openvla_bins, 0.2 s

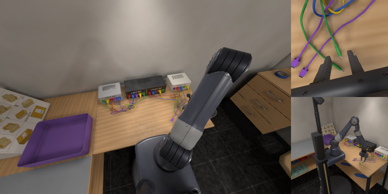R 341 135 810, 0 61 79, 92 -30 24, 38. Base. Head -12 53. Camera 770, 0 -61 -80

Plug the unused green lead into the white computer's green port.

126 135 141 128 125 124 45 128 128 128 128 128
